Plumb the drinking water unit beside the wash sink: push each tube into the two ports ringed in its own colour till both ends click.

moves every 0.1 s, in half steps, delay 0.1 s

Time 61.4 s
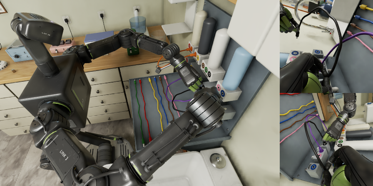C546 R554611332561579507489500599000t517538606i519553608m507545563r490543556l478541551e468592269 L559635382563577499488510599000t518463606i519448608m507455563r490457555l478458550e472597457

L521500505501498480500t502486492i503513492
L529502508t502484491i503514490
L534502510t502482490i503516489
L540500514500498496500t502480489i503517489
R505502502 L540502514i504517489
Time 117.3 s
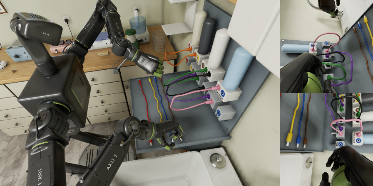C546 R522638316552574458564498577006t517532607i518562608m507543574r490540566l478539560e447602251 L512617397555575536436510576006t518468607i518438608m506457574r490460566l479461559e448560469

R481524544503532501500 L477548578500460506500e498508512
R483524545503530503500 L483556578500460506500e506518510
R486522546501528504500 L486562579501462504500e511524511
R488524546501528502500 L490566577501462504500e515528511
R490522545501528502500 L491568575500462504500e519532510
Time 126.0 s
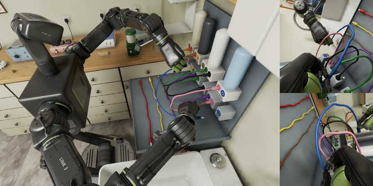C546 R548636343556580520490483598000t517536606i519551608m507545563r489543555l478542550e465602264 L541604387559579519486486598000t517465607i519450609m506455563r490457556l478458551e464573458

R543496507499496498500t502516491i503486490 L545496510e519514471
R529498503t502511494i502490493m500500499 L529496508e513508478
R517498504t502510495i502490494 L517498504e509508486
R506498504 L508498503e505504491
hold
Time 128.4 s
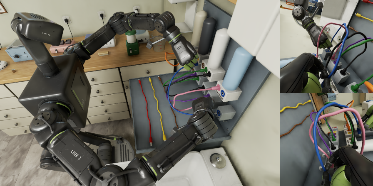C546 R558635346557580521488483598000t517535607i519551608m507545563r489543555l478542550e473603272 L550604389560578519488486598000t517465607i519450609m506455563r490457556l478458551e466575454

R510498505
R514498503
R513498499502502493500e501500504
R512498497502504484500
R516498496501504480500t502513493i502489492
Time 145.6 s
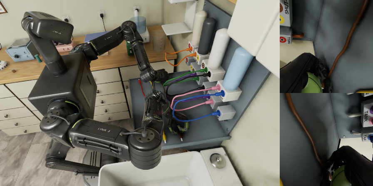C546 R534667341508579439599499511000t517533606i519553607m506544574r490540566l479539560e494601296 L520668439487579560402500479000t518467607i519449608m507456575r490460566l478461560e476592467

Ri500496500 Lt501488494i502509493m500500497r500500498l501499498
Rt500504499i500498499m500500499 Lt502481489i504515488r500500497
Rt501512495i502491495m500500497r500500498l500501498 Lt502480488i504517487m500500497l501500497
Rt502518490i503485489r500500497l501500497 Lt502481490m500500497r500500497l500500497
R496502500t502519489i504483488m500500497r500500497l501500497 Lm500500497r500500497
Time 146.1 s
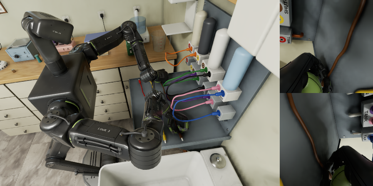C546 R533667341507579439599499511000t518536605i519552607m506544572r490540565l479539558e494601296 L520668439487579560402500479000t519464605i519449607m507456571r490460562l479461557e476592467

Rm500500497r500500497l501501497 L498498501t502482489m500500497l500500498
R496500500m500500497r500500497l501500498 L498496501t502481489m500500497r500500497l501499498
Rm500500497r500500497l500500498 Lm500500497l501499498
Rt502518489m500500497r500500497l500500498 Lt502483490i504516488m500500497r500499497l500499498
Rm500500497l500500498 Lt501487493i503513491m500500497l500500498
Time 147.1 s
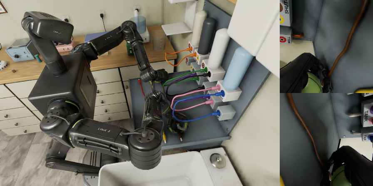C546 R533667341507579439599499511000t518536605i519552607m506544563r490541557l478541552e494601296 L520668439487579561402500479000t518464606i519449608m507455562r490458556l478458551e476592467

Rr500501499
Rr499501499
R497492499 L497492499
R497482499r499502499 L496482500
R495462498t502516491i504485490e496476495 L494462500
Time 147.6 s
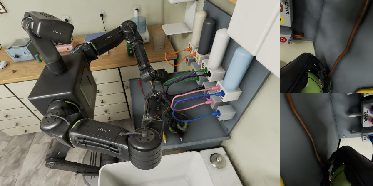C546 R533666341507579439599500511000t518536606i519552607m506545563r490542556l478542551e494601296 L520666439487579561402500479000t518464607i519449608m507455562r490457556l478458551e475591467

R492444497t501512494i502488493m500500499e493464494 L492446501
R487444501498494501500t501509496i502491495 L485446500499510498500
R481456505497484503500 L481458497499522496500e475468525
R477470507495478504500 L481470495499532496500e472474528
R479480506495476504500 L483480496500536496500e472482533
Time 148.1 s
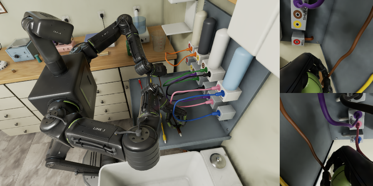C546 R529654342513577438597502523000t518536606i519552608m506545562r489543556l478542551e491593292 L516654438501579561400503497000t518464607i519449608m507455562r490457556l478458551e470583473

R479486506496476506500 L485488495500536494500
R479488506494474507500m500500501 L487490494498536494500
R477486507493474505500 L487490494496538495500
R477482507495474504500 L486490492497538493500
R477476511496474506500 L486490492496536491500
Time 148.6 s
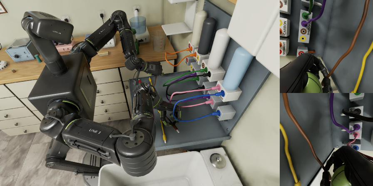C546 R524650344524575439589509546000t518536606i519552608m506545563r489543556l478542551e489590288 L514652436527579555406509532000t518464607i519449608m507455562r490457556l478458551e460582484

R475472514494474507500 L489490489494536491500
R474466521493474505500 L489492489492536490500
R473460525495476504500 L489494489490534491500i502510493e450540552
R474456532496476506500 L489494489489534489500e445540552
R475454536496476506500 L491494488489536489500
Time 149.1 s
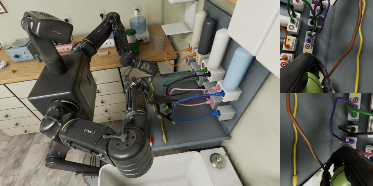C546 R519641350534573441576515563000t518536606i519552608m506545563r489543556l478542551e486584287 L513650433547579538420520557000t518464607i519449608m507455562r490457556l478458551e447589497

R478452537495476504500 L491494488489534489500t501489494i503511492
R478450537493476505500e494464517 L489496487487534488500
R479450539494476507500 L490496487485534489500t500490495i502510493e436548538
R480450542496476506500 L491494488485532489500t501489494i503511492
R483450543495476504500 L494492490484532487500t501487493i503513491
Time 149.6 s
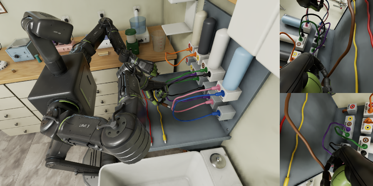C546 R513628361544572446559522578000t518536606i519552608m506545563r489543556l478542551e485575292 L512649429564576511445535575000t518464606i519449608m507455562r490457556l478458551e432599506

R485452544495474504500 L493492488482532486500t500489494i502511492
R490456545494474507500 L494492490480528487500t501489494
R495462543494474507500 L494492490479524489500t500490495i502510493
R499468537495476504500 L496492491479520491500
R504480526497480503500 L502492493484514491500
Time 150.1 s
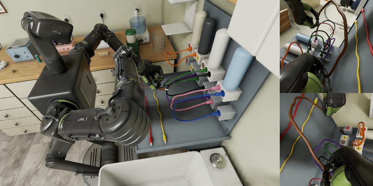C546 R512617374552572454537530588000t518536606i519552608m506545563r489543556l478542551e485570298 L511648426571568482469554578000t518464606i520449608m507455562r490457556l478458551e421609509

R507488517499486503500 L503492492487510494500
R510492513499488503500 L505490491488506496500
R510490513499488503500 L505490491487506494500
R508490516497486503500 L508490493487506494500
R514490518496484501500 L517490493483508496500
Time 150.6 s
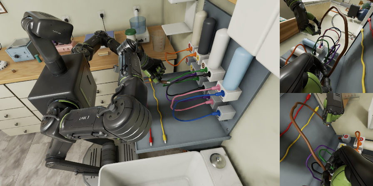C546 R514615379555573459524533591000t518536606i519552608m506545563r489543556l478542551e487571301 L513646425573562469477564573000t518464606i519449608m507455562r490457556l478458551e419621508

R521490520496482501500e504500511 L524486490481508495500
R528490521497482503500 L531486490478508494500
R537488524495478504500t501510495i502490494 L544480485475510491500
R546490529496474506500 L557478482468512491500
R558490533495476504500t501512494i502488493 L570474477467514492500
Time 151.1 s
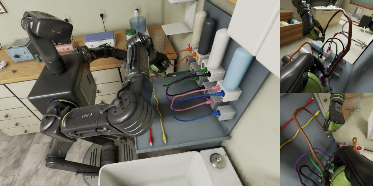C546 R525612388560573469502538593000t518536606i519552608m506545563r489543556l478542551e489573305 L525642420571546447489582555000t518464606i520449608m507455562r490457556l478458551e424646498

R569490533495478504500t502515492i503487491 L578474474467514494500
R573492527497482503500t502517490i503485489 L578474476472512494500
R575496520498486501500t502518489i504483488 L572476480476508494500
R565500513t502520487i504482486e508510538 L559478487484504498500
R552500507499496498500 L546484491489502500500
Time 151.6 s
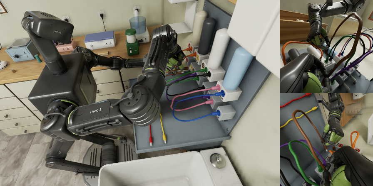C546 R544612394562574474490540591000t518536606i519551608m506545563r489543556l478542551e493578316 L544636415568530433496593537000t518464606i520449608m507455562r490457556l478458551e443658480

R536498503t502520488 L530488495494500500500
R522498500500498500500 L518492497496500500500
R510498498 L507494497
L501496497500498500500
Rt502517490i504484488
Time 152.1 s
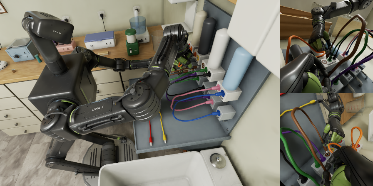C546 R550612395562574475488540591000t518536606i519551608m506545563r489543556l478542551e493579319 L549635415568527432496594533000t518464606i520449608m507455562r490457556l478458551e448658477

Rt501512493i502488492m500500499l500500499 L497498499
Rt501510495i502491494
hold
hold
Rl501500501
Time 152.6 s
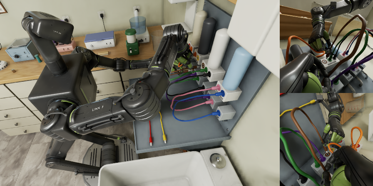C546 R550612395562574475489540591000t518536607i519551608m506545562r489543556l478542551e493579319 L549635415568527432496594533000t518464606i520449608m507455562r490457556l478458551e447658477

Rm500500501
L499500498
L505504502
L509508505
L510506505
L509502501
hold
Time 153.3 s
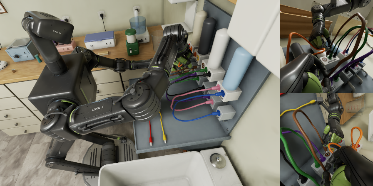C546 R550612395562574475489540591000t518536607i519552608m506545563r489543556l478542551e493579319 L551637416568527432496594533000t518464606i520449608m507455562r490457556l478458551e449658475

hold
R497498499
hold
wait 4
L502500499
L506500500
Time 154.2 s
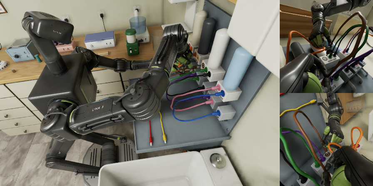C546 R550612395562574475489540591000t518536607i519552608m506545563r489543556l478542551e493579319 L551637416568527432496594533000t518464606i520449608m507455562r490457556l478458551e449658475

L513498499
L514498499
L514494497501494497500
L512490493502486495500
L515492494502482493500t500488494i502511492
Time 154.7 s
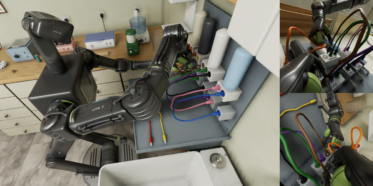C546 R549612395562574475489540591000t518536607i519552608m506545563r489543556l478542551e493579319 L554637416570527434496594534000t518464606i520449608m507455562r490457556l478458551e451658473

L521494498500482494500t501486493i503513491
L529496502500488496500t501485492i503514490
L535498508t501483491i503516489
L542498509t501481490i504517488
L546500512t501480491
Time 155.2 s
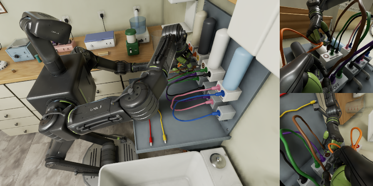C546 R548611395562574475489540591000t518536607i519552608m506545563r489543556l478542551e493579319 L556636415576524440497594534000t519464604i520450606m507455562r490457556l478458551e452659470

L546500512
L544500513
L530500512
L516500509
L504498505
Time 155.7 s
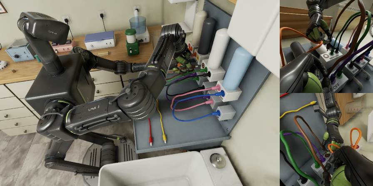C546 R548612395562574475489540591000t518536607i519552608m506545563r489543556l478542551e494580320 L557636415576524440497594534000t519464604i520450605m507455562r490457556l478458551e452660470

L494498502
L494496502t501480490
Li504518487
L497496499500500500500
L499496498
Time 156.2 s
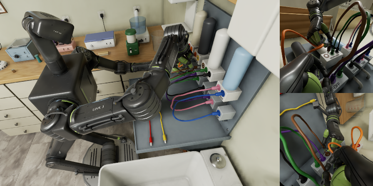C546 R550612395562574475489540591000t518536607i519552608m506545563r489543556l478542551e494579319 L556636415577525441496594534000t518464606i519449608m507455562r490457556l478458551e450660472

Lt502480488
L497496499t502481489i504517487
L490498497t502480488i504518486
L479498495t501484491i503515489
L468502495t500489494i502511492l500499499
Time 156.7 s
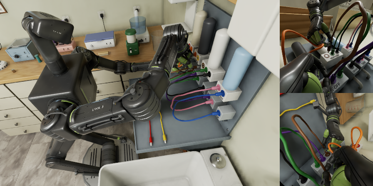C546 R550612395562574475489540591000t518536607i519552608m506545563r489543556l478542551e493579319 L554636415577525442496594534000t518464607i519449608m507455562r490457556l478458551e448661473

L464504495t501488494
L481506501t500489494i502511492
L501504504t500490495i501510493l500500501
L507502502
hold
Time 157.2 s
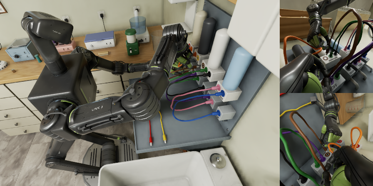C546 R549612395562574475489540591000t518536606i519552608m506545563r489543556l478542551e493579319 L551638416577525441496594534000t518464607i520449608m507455562r490457555l478457550e445662474

Li501510493
hold
hold
L497498499
hold
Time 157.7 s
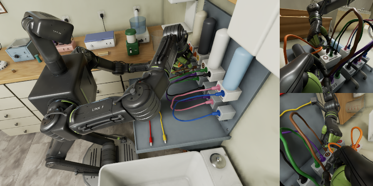C546 R550612395562574475489540591000t518536606i519552608m506545563r489543556l478542551e493579319 L551638416577525441496594534000t518464607i519449608m507455562r490457556l478458551e445662474

hold
hold
L505498496
L512498493
L517498493
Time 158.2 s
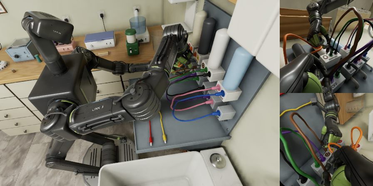C546 R550612395562574475489540591000t518536606i519552608m506545563r489543556l478542551e493579319 L552638415577525441496594534000t518464607i519449608m507455562r490457556l478458551e446662473

L516498498
L508498499
L503498501t500489494i502511492l501501500
Lt501487493i503512491
Lt501485492i503514490
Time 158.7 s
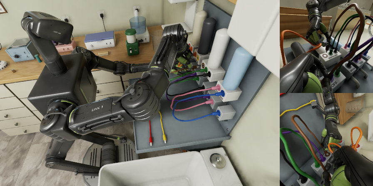C546 R549612395562574475489540591000t518536606i519552608m506545563r489543556l478542551e493579319 L554638415577525441496594534000t518464606i519449608m507455562r490457556l478458551e448661471

L503496501t502483490i504516488m500500501
L508492503t502481488i504518486
L513486506t502480487i504518485
L517488506t502480488
L522494506
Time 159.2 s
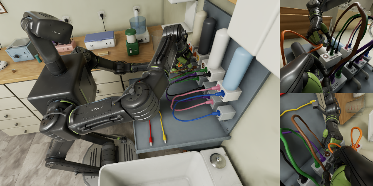C546 R549612395562574475489540591000t518536606i519552608m506545563r489543556l478542551e493579319 L556636415577524441496594534000t519464606i520449608m507455563r490457556l478458551e450660472

L528496506i504518486
L538496509
L543498511
L546500512i504517488
L540502508t501480491
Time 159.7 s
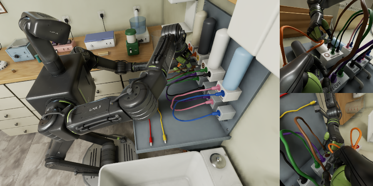C546 R548611395563574475489540591000t518536606i519552608m506545563r489543556l478542551e493579319 L558636416576524440497594534000t519464604i520450605m507455563r490457556l478458551e453659470

L538502509
L526500507i504517489
L512500504
L498500501
L488500498
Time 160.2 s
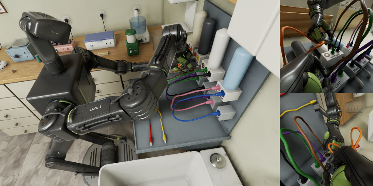C546 R550612395562574475489540591000t518536606i519552608m506545563r489543556l478542551e494580319 L557636416577525441496594534000t519464605i519450607m507455563r490457556l478458551e451659471

L488500498i504518487
Lt502480488
hold
L494496496
hold
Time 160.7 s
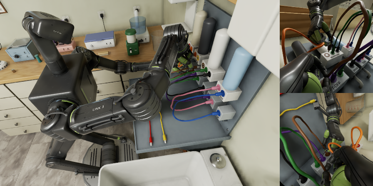C546 R550612395562574475489540591000t518536606i519552608m506545563r489543556l478542551e494579319 L557636416577525441496594534000t518463606i519449608m507455563r490457556l478458551e450660472

hold
R505496502
R510494505
R513496506
R514496503
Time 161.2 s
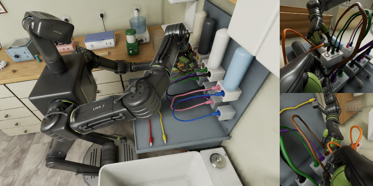C546 R553612396562574475489540591000t518536606i519552608m506545563r489543556l478542551e494579321 L556636416577525441496594534000t518463607i519449608m507455563r490457556l478458551e450660472

R515498500t501511494i502490493
R514498499501500497500t501513493i502488492
R513500499501498491500t501511494i502490493
R510500498500494485500t501510495i502490494
R515502494502494482500t501512494i502489493
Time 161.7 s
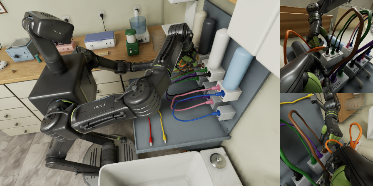C546 R556612397567571476489541591000t518536606i519551608m506545563r489543556l478542551e494580322 L556636416577525441496594534000t518463607i519449609m507455563r490457556l478458551e450660472

R520504492502494482500t501514493i503487492 Li504519484
R526502494t501516491i503486490
R535500495t502518490i504484489
R539500495t502519490i504483488
R538500494t502520490
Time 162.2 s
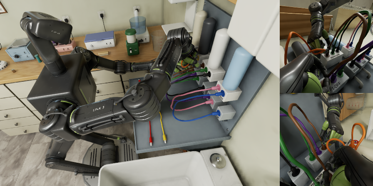C546 R559612396572566479489541591000t519536604i519551606m506545563r489543556l478542551e494582321 L556636416577525442496594534000t518463607i519449609m507455563r490457556l478458551e450660472

hold
hold
R523500493
R509498494e497492493
R496498495e496490491 Lt502479487
